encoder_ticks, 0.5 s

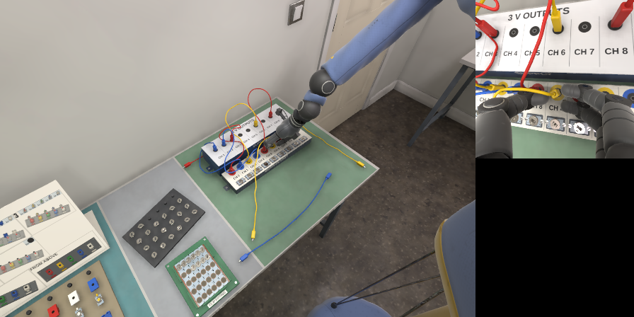R joints 74 89 -119 115 -22 -31 -130, 529 -642 57, 43 -11 -89, -62 -75 -21, 18, tips 0 -21 159, 15 19 160, -15 21 161. Torso joints 884. Base. Camera 494 119 921, 15 -60 -79, -98 -20 -4
2887,3066,695,3360,1798,1698,573,18,0,-21,159,15,19,160,-15,21,161,884,0,0,2048

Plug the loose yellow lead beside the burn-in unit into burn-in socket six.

2933,3036,761,3292,1547,1875,892,16,0,-20,159,15,19,160,-15,19,161,884,0,0,2048
